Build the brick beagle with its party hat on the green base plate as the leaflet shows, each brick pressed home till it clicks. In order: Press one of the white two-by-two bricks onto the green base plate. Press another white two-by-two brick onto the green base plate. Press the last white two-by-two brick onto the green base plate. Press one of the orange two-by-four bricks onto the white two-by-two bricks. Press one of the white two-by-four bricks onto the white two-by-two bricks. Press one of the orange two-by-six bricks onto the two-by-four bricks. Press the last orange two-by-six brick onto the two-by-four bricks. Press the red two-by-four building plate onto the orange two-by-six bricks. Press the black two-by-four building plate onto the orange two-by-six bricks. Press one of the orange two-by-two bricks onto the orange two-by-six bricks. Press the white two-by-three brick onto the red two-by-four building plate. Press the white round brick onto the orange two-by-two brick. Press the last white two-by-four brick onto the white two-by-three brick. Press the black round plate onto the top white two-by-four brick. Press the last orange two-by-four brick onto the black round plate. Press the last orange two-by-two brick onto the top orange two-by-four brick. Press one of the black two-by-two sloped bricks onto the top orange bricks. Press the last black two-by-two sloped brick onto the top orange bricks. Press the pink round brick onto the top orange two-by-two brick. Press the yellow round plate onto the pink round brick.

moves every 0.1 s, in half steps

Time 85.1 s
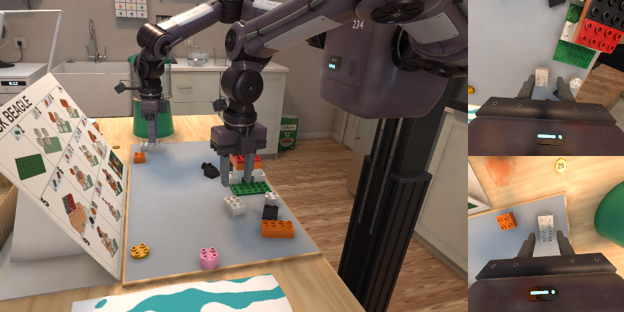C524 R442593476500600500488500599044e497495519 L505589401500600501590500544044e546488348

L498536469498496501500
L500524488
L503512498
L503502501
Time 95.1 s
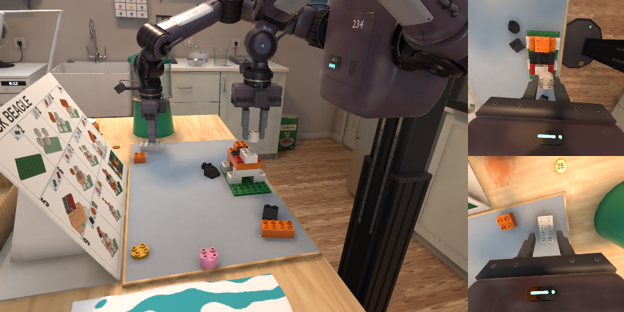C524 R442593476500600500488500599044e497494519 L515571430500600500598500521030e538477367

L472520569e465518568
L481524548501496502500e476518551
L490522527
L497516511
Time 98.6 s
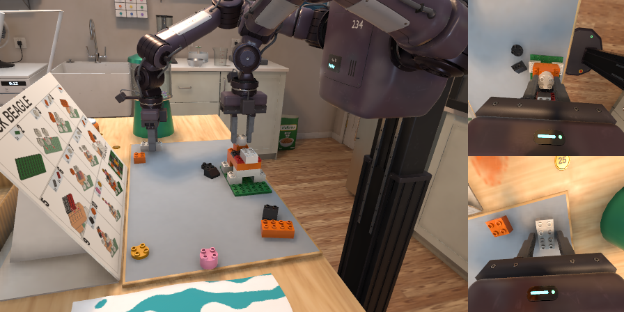C524 R442600477500600500489500599044e497498518 L509579444500600500596500526030e531482379

hold
hold
R503498498500500500463
hold
hold
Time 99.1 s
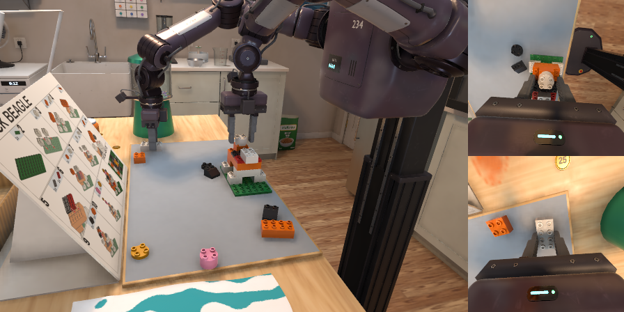C524 R442600476500600500489500599030e497498518 L509579444500600500596500526044e531482379

R503494498500498500500 L503496498
R512480493500494500500 L502480496
R525464483500486500500 L506464487500502500532
R552448466500466500500 L517464449500504500500
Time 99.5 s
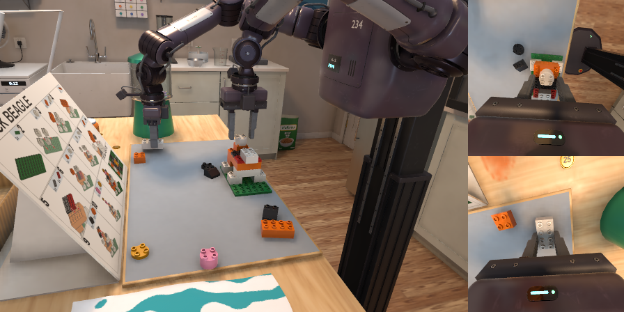C524 R444596475500600500483500599030e497496519 L509575443500600500597500526044e532480378

R579438448500448500500 L527472409501508502500e540478417
R593438433500440500500 L533484387501510502500e552484401
R598444430502436499500 L534496382500512500500e558496403
R598452430502432499500 L534508382499512498500e562506407
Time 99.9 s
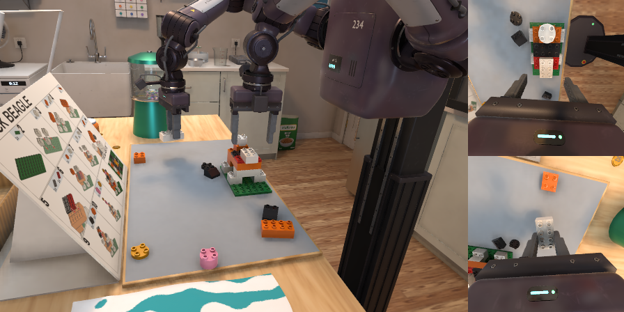C524 R463583462499600500442500582030e500485521 L515572421499600500598501519076e544477357

R599456432499432498500e505472476 L532514385499510498500e569510410
R599460432499432498500 L530516386500510500500e576514415
R601462431500430500500 L532518385500512500500e583520423
R604468427500430500500 L533522384500512500500
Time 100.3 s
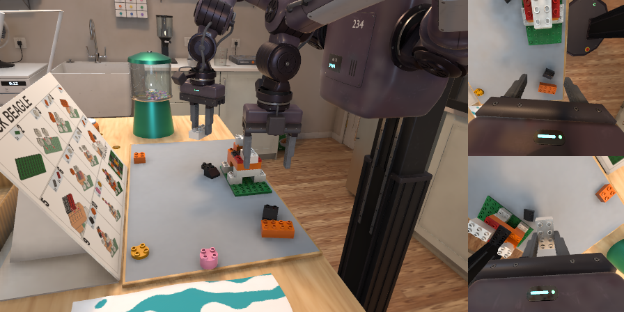C524 R485575447499600500409500541030e502478515 L522576395500600501599500510076e561480338

R605474429500430500500 L533526387498510501500
R598482433500434500500 L530530398497508499500
R588492441501440497500 L526532412497508499500
R568506454501452497500 L519532432498508501500e550526479
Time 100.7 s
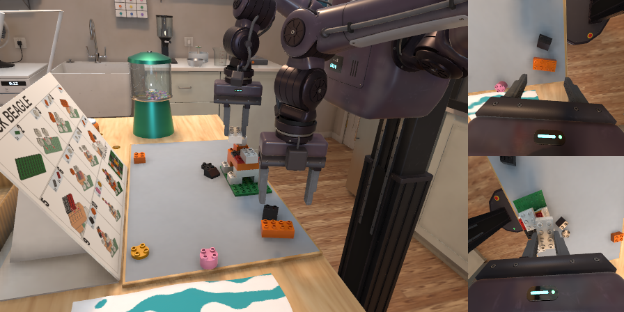C524 R506571432500600500400500492030e503473501 L528582372500600501600500503076e580489326

R551518469499466498500 L515530453
R531522485497480499500 L508524474497502499500
R513518495498492501500 L504518491
R503510501
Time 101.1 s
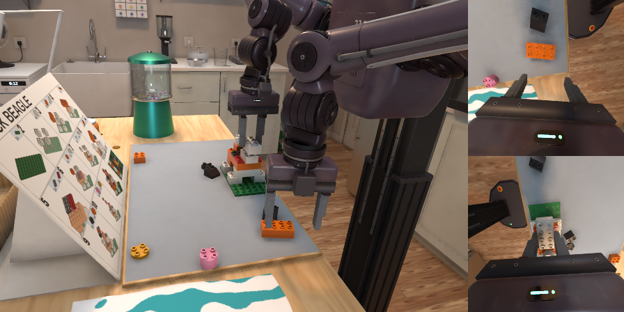C524 R514575427500600500403500474030e503475494 L530588365500600500600500500076e585492324

L501500502
hold
R504498502500500500500
hold
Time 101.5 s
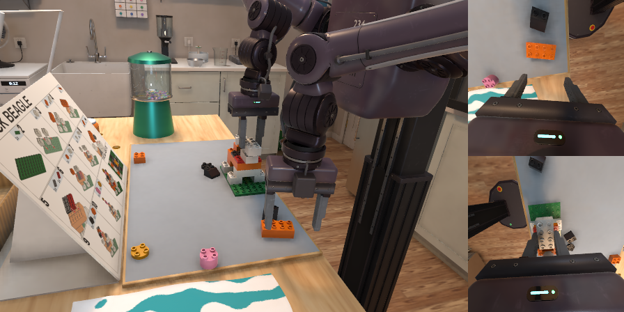C524 R514575427500600500403500474030e503475494 L530589365500600500600500501076e585492324

hold
R500500504 L498498505
R498500505 L498498508
hold
